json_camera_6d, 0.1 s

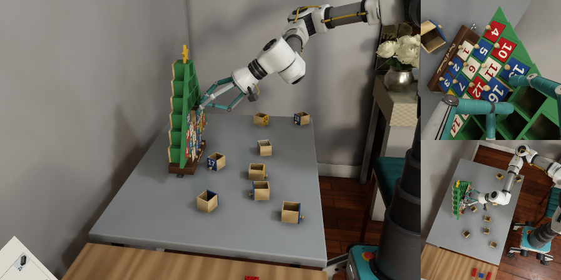R -19 -90 1148, -73 55 41, -67 -69 -28, 57, tips 0 30 179, 33 19 200, -33 18 200. Camera 653, -5 -88 -47
{"arm": {"position": [-0.019, -0.090, 1.148], "rotation": [-0.126, 0.475, -0.871, -0.670, -0.688, -0.278], "gripper": 0.057, "thumb": [0.000, 0.030, 0.179], "index": [0.033, 0.019, 0.200], "middle": [-0.033, 0.018, 0.200]}}

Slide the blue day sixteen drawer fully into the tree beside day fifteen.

{"arm": {"position": [-0.005, -0.076, 1.137], "rotation": [0.032, 0.470, -0.882, -0.675, -0.641, -0.367], "gripper": 0.057, "thumb": [0.000, 0.029, 0.180], "index": [0.033, 0.019, 0.200], "middle": [-0.033, 0.019, 0.200]}}
